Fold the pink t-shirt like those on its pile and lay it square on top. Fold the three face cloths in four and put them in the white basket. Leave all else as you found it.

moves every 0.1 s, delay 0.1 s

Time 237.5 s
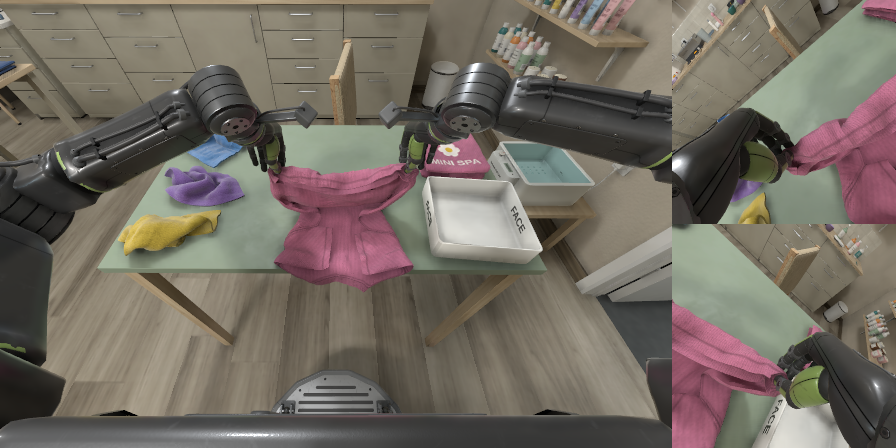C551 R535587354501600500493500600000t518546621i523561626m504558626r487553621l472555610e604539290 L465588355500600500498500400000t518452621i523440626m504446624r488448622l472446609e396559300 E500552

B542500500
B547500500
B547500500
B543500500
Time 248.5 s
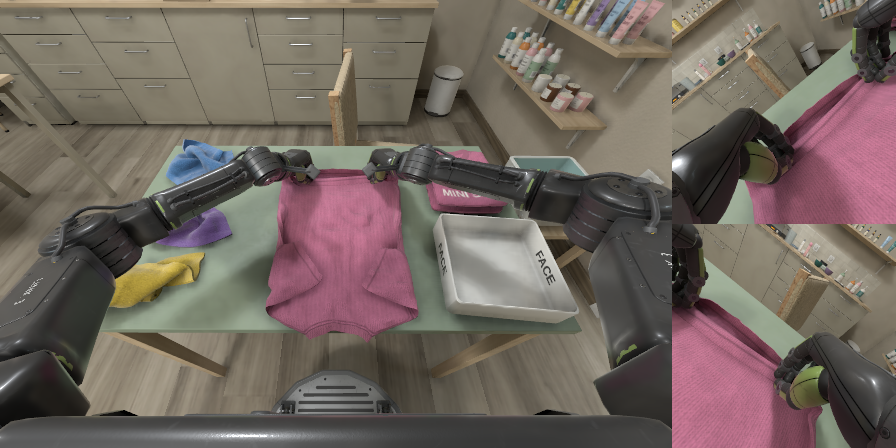C551 R523624387483596523480474595000t516543622i521554625m504555624r487553622l473555610e590565299 L477624387517596522475526407000t516456622i521446625m504445624r487446622l472444609e407580299 E500552

R501498522e483497509 L500498523503500499500
R500498521502500500500i500502501e482497509 L500498523503499499500
R500497517503501501500e487500505 L500497519503499499500t500501500
R501497512t500497500i500502499m500502500r500503500l500502500 L500497515t500502500i500498500m500498500r500498500l501498500
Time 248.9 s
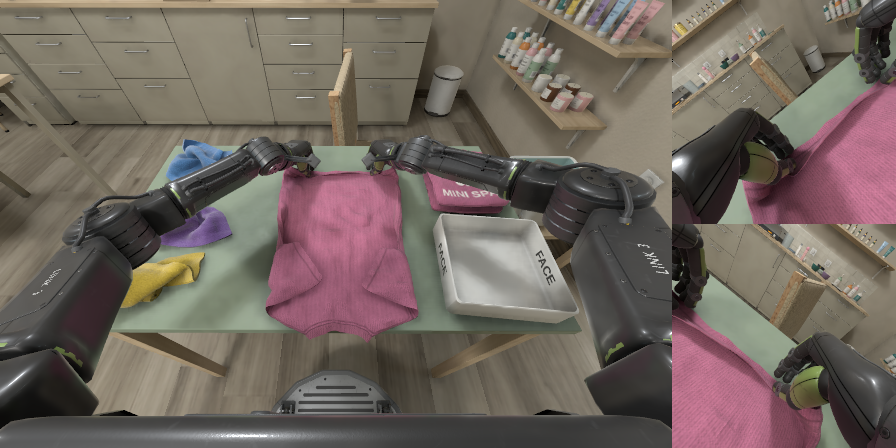C551 R523624396483595525480472594003t515538624i521557626m504557625r487557622l473559610e583564303 L477624396518595524476528407005t515463625i521443626m504443626r487442622l472440609e414579302 E500552

R501494508502500500500i500502500 L500494509502500500500
R500489505t500496500i500504500m500503500r500503500l500503500 L499490505t500503500i500497500m500497500r500497500l500497500
R500484503 L499484503l500498500
R501481502t500497500i500503500m500503500r500502500l500503500 L499481502t500503500i500497500m500498500r500498500l500498500
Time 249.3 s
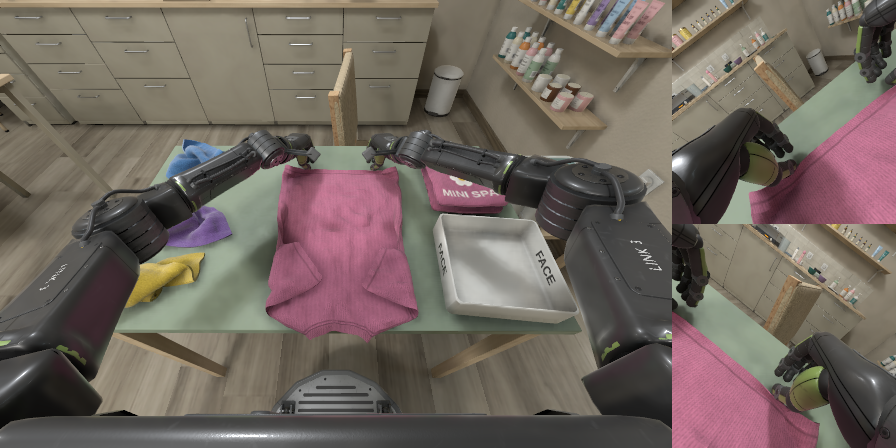C551 R523622400483595528480469593008t515535624i521559625m504559625r487560622l473561610e580563304 L477622401518595527476531408009t515465625i521441626m504441626r487440622l473438609e417577304 E500552

R501482500 L499481501
R501483499r500502500l500502500 L499482500m500498500r500498500l500498500
R501486499 L499486499
R501489499 L499490499l500499500
